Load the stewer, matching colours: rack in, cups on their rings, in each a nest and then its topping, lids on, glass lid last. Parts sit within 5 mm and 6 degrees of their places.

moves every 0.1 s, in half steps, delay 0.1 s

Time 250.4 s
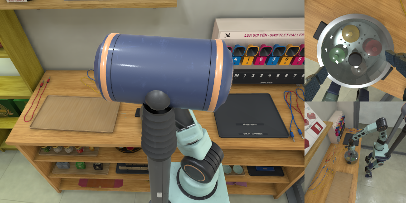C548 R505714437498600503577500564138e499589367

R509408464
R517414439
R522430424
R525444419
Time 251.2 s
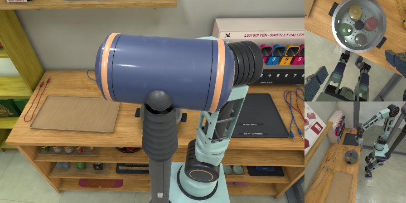C548 R512686414497600504577500564138e540575340

hold
hold
hold
hold
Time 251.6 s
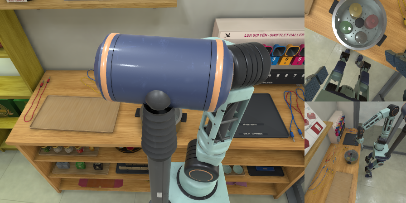C548 R512686413498600503577500564138e544575339

hold
hold
hold
hold
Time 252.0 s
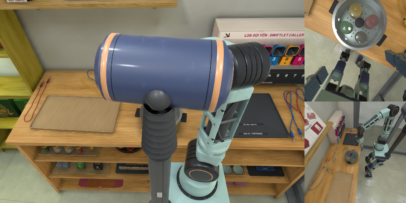C548 R512686413498600503577500564138e544575339

hold
hold
hold
hold
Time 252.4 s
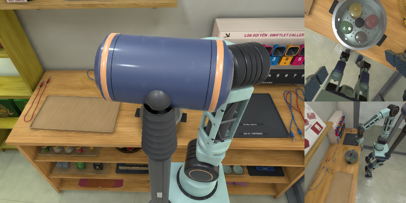C548 R512686413498600503577500564138e544575339

done
